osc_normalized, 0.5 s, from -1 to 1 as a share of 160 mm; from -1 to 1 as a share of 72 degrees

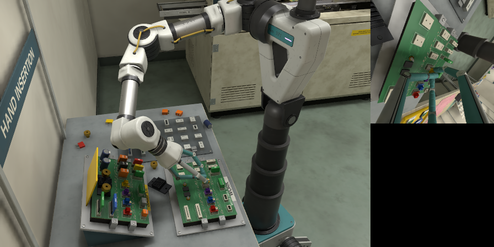R 365 80 60, -61 20 -77, -73 24 64, 10, tips 0 13 191, 9 5 201, -10 5 201. Base. Camera 758 748 892, -35 -71 -61, -89 45 -1

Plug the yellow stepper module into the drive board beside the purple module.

[-0.015, 0.003, 0.003, -0.062, -0.187, 0.000, 1.00, 0.000, 0.000, 0.000, 0.000, 0.000, 0.000, 0.000, 0.000, 0.000, 0.000, 0.000, 0.000]
